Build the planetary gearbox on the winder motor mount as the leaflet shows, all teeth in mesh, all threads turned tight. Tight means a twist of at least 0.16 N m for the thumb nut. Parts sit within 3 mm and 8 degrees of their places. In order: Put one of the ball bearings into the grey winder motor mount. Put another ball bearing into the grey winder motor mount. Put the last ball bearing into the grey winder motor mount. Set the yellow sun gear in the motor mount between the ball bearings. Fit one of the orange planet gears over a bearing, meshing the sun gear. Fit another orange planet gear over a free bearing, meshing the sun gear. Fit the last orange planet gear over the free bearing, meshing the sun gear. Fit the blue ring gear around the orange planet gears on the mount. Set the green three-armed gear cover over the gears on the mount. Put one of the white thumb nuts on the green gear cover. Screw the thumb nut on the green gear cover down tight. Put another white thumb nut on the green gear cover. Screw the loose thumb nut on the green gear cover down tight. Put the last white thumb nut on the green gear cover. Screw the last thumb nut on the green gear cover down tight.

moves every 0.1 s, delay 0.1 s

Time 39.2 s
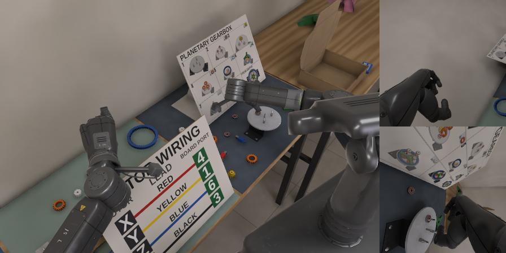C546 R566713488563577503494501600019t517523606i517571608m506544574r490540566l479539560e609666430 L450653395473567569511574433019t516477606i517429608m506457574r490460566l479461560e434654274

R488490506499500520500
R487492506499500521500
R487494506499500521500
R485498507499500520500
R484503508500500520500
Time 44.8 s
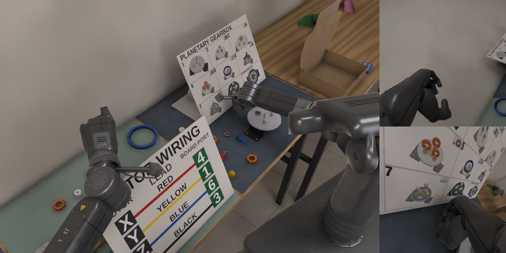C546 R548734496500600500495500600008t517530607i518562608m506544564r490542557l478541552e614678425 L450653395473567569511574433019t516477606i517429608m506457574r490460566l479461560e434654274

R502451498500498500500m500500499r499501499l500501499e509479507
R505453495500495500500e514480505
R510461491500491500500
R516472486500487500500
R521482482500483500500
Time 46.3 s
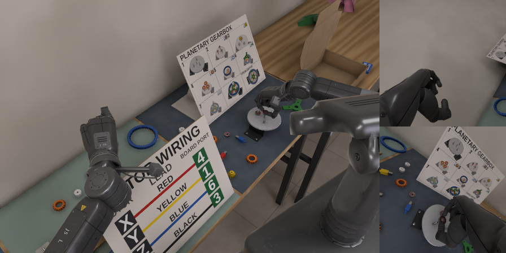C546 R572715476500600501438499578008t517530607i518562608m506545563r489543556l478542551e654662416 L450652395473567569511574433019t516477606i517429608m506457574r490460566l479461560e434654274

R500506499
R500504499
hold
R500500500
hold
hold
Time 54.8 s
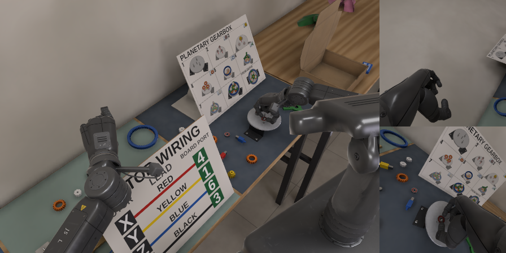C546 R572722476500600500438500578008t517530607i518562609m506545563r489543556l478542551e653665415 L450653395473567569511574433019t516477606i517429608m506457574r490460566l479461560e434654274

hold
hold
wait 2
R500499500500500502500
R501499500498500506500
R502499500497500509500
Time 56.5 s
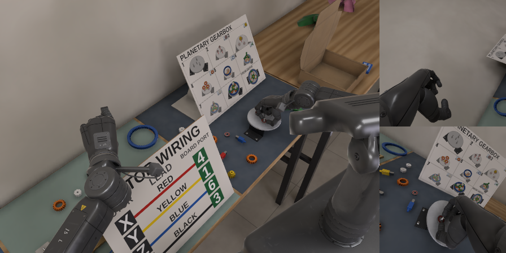C546 R572725476487599496438495578008t517530607i519562609m506545565r490542557l478541552e656665413 L450653395473567569511574433019t516477606i517429608m506457574r490460566l479461560e434654274

R500503499
R500502500
R500503500t500503498
Rt500504498i501494497m500500499
R500499499t500505497i501493496r500500499
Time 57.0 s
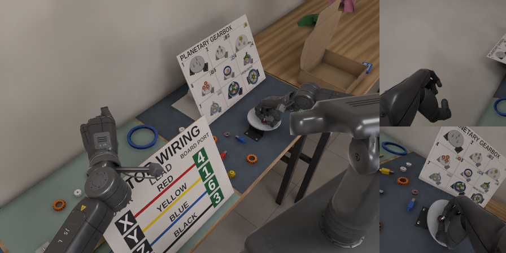C546 R572726476487599496438495578008t517530607i519562608m506545565r490542557l478541552e656666413 L450652395473567569511574433019t516477606i517429608m506457574r490460566l479461560e434654274

Rm500500498r500501499l500500499
hold
hold
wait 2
Rt500502499i500496499
Rt500499500i500499500
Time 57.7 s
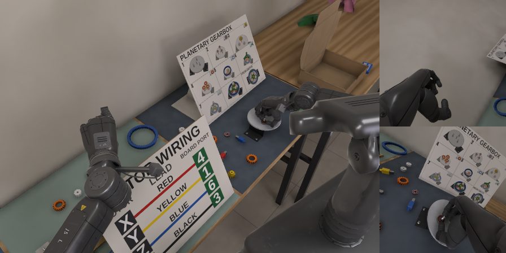C546 R572726476487599496438495578008t517531607i518562608m506545563r490543556l478541551e656666413 L450653395473567569511574433019t516477606i517429608m506457574r490460566l479461560e434654274

Ri500501500
Rt500498500i500502500
Rt500497500i500504500
Rt500497500i500504500
Rt499494500i499507499m500499505r500498503l500500502
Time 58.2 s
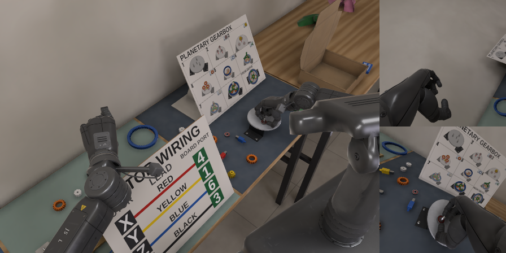C546 R572726476487599496438495578012t517528607i518564608m506545563r490543556l478541551e656666413 L450653395473567569511574433019t516477606i517429608m506457574r490460566l479461560e434654274

Rt500496500r500499503l500499503
Rm500498509r500498506l501498506
Rm500500507r500500504
R500498500m500500506r500500503l500500503
R500496500r500500502l500500502
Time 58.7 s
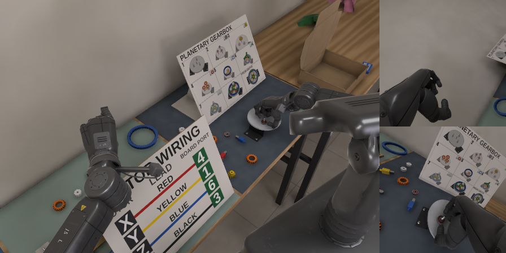C546 R572726476487599496438495578018t517523607i517570608m506543572r490541562l478539557e656666413 L450652395473567569511574433019t516477606i517429608m506457574r490460566l479461560e434654274

R500490500m500501503r500500502
R499482500m500501501r500500502
R496473499r500500502l501500501
R491467498500501499500m500500499l501500501
R481468496500502498500r500499501
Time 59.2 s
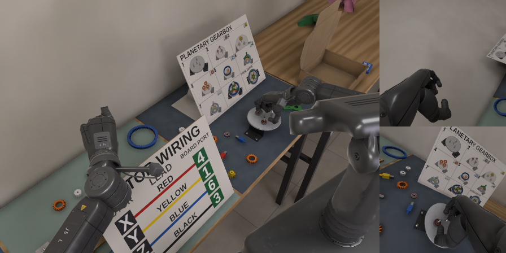C546 R572719476487599496438495579019t517523607i517570608m506544575r490541565l478539559e656664413 L450653395473567569511574433019t516477606i517429608m506457574r490460566l479461560e434654274

R469472495501502496500
R458481494502503495500
R450490493502504494500
R448500493501504494500
R450507493501503495500
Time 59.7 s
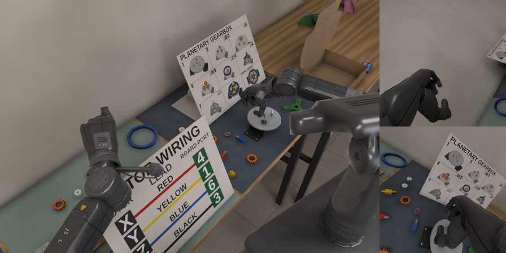C546 R555709474494600498442498581019t517523607i517570608m506544574r490541566l479539559e645666420 L450653395472567569511574433019t516477606i517429608m506457574r490460566l479461560e434654274

R458515494501502496500
R468520495502502497500e469510507
R481525496
R491528498501501499500
R498530499
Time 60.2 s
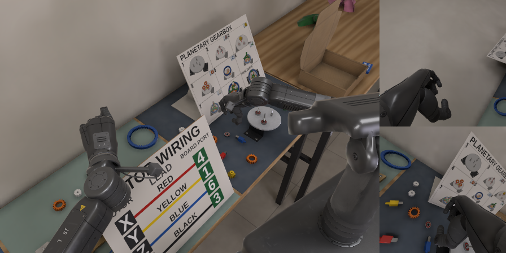C546 R538718472500600500445500583019t517523607i517570608m506544574r490541566l479539559e627672425 L450653395473567569511574433019t516477606i517429608m506457574r490460566l479461560e434654274

R500527499
R501522499
R501515499
R501508499
hold
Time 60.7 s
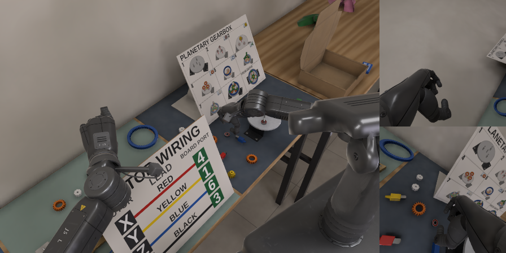C546 R538729472500600500445500584019t517523607i517570608m506544574r490541566l479539559e626677423 L450653395473567569511574433019t516477606i517429608m506457574r490460566l479461560e434654274

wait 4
R501499500
hold
hold
R501503499
R501508499
R501516499
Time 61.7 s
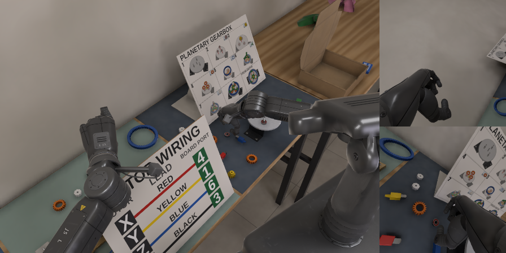C546 R538731471500600500445500584019t517523607i517570608m506544574r490541566l479539559e626678423 L450653395473567569511574433019t516477606i517429608m506457574r490460566l479461560e434654274

R500520500
R500519500
R500514500
R501508499
R501504499
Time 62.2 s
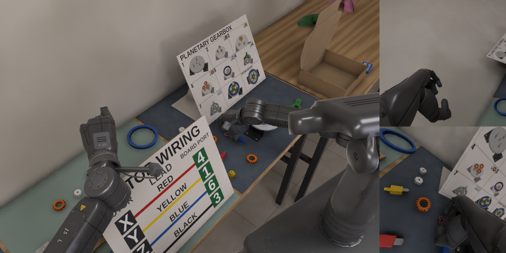C546 R538739472500600500445500583019t517523607i517570608m506544574r490541566l479539559e625681422 L450653395473567569511574433019t516477606i517429608m506457574r490460566l479461560e434654274

hold
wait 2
Rt500503500i500497500
Rt500505500i500495500
hold
Ri500495500
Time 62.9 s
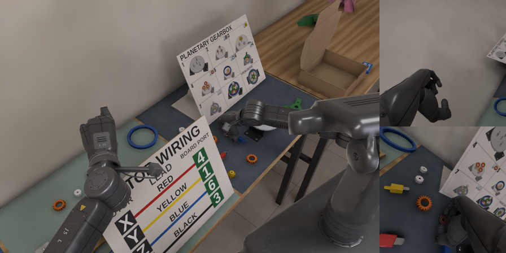C546 R538740472500600500445500584014t517526607i517567608m506544574r490541566l479539559e625682422 L450653395473567569511574433019t516477606i517429608m506457574r490460566l479461560e434654274

Ri501495500
Rt501502499i501495500
Rt501503500i501495500
Rt500500499i500499499
Rt500502498i500497498m500500498r500500499l500500499
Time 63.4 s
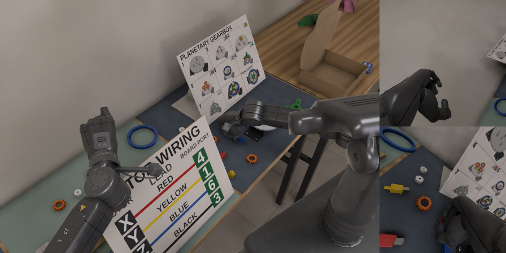C546 R538740472500600500445500584009t518529607i518562608m506544574r490541566l479539559e625682422 L450653395473567569511574433019t516477606i517429608m506457574r490460566l479461560e434654274

Rt500504497i501496497m500500497r500500497l500500497
Rt500503499i500497499m500500497
Rm500500497r500500497
Rt500502499i501495498m500500497r500500497l501501498
Rt500505498i501493497m500500497l501501498
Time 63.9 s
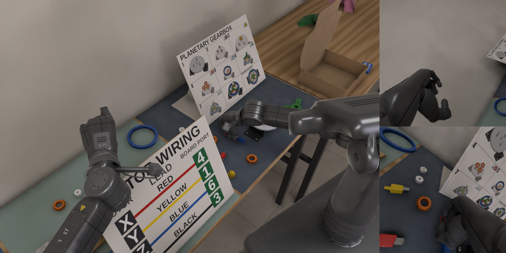C546 R538739472500600500445500584008t518530606i518562608m507544570r490540562l478539556e625682422 L450653395473567569511574433019t516477606i517429608m506457574r490460566l479461560e434654274

Ri501492497m500500497r500500497l501501498
Rt500506497m500500497r500501497l500500498
Ri502491496m500500497l500500498
R501498500
R501494500t500507497m500501497r500501498l500501498
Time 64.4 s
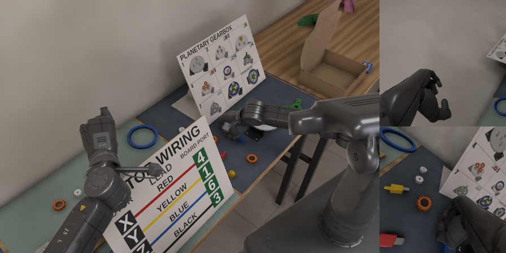C546 R538739472500600500445500584008t518530607i518562608m507544566r490541558l479540553e625682422 L450653395473567569511574433019t516477606i517429608m506457574r490460566l479461560e434654274

R501488499
R500479499
R500469499i501491496r499501499l500501499
R501459500e505482507
R503452501e506478508
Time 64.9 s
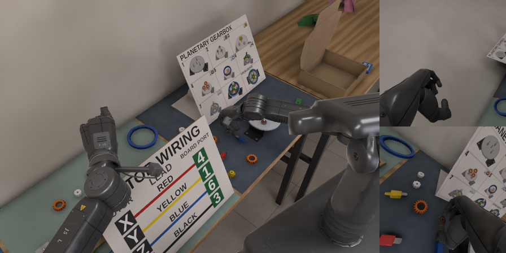C546 R538731472500600500445500584008t518530607i518562608m507545563r490542556l478542551e626679423 L450653395473567569511574433019t516477606i517429608m506457574r490460566l479461560e434654274

R510452503
R519458505
R532468509
R543479512
R550488514
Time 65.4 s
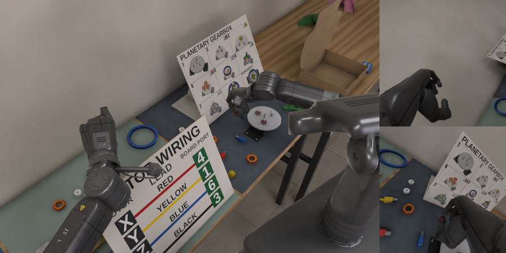C546 R547712474500600500445500584008t518530607i518562608m507545563r489543556l478542551e632670425 L450653395473567569511574433019t516477606i517429608m506457574r490460566l479461560e434654274

R554494516
R554499516
R553503516
R546507513
R538508511
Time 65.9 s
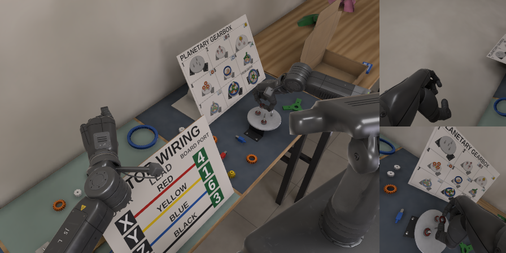C546 R572711482500600500445500584008t518530607i518562608m507545563r489543556l478542551e649664418 L450653395473567569511574433019t516477606i517429608m506457574r490460566l479461560e434654274

R526509508
R515509505
R506509501
R502507500
R501505499
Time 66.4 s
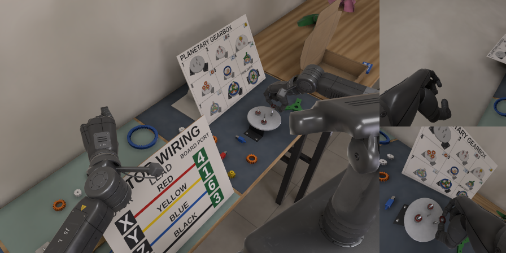C546 R581715485500600500445500583008t518530607i518562608m507545563r489543556l478542551e655663415 L450653395473567569511574433019t516477606i517429608m506457574r490460566l479461560e434654274

R500504499
hold
hold
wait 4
R499498500
hold
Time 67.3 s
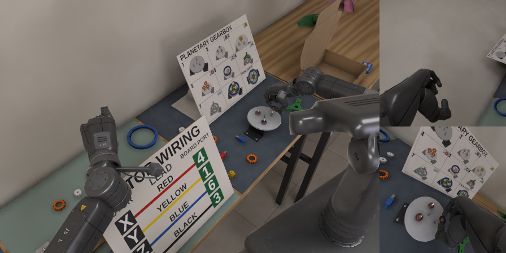C546 R581717485500600500445500584008t518530607i518562608m507545563r489543556l478542551e655663415 L450653395473567569511574433019t516477606i517429608m506457574r490460566l479461560e434654274

hold
R500499499
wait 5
R500500499
R500503500
R500505500
R499506500e499498501
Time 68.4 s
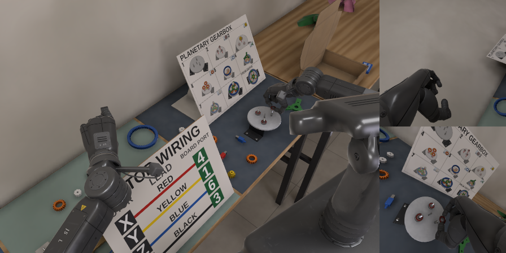C546 R581718485500600500445500584008t518530607i518562608m507545563r489543556l478542551e655664415 L450653395473567569511574433019t516477606i517429608m506457574r490460566l479461560e434654274

R499505499e499499501
R500504499t499507496i502490495e500499500
R500505499
R500505500
R500506499
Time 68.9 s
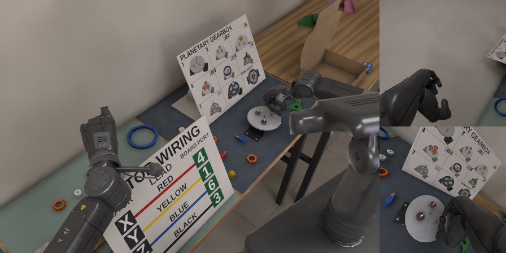C546 R581721485500600500445500584008t517530607i518562608m507545563r489543556l478542551e654664415 L450652395473567569511574433019t516477606i517429608m506457574r490460566l479461560e434654274

R500506499
R500505499
R500505500
R500505500
R500506499
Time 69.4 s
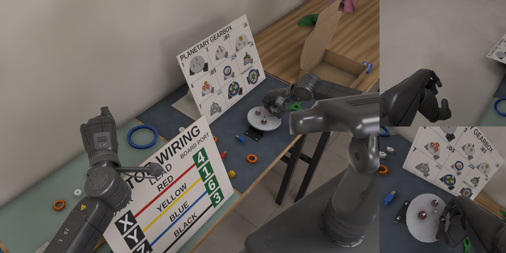C546 R581724485500600500445500584008t517530607i518562608m507545563r489543556l478542551e654665415 L450653395473567569511574433019t516477606i517429608m506457574r490460566l479461560e434654274

R500505499
R500504499t500504497i501493496
R500502500t500502498i501495497
R500502499m500500501r500500501l501499501
Rt500503498i501494497
R500502499i501493497
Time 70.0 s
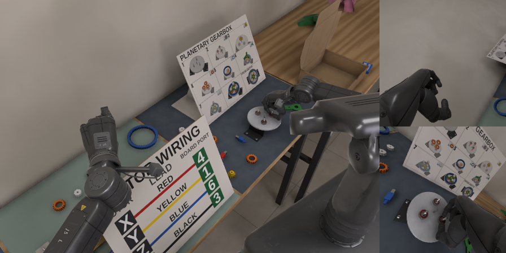C546 R581726485500600500445500584008t517530607i518562608m507545563r490543557l478541551e654666415 L450652395473567569511574433019t516477606i517429608m506457574r490460566l479461560e434654274

Rt500504498i501492497m500500499r500501499
R500499500t500505497i501491496l500501499
Rt501506497
hold
hold
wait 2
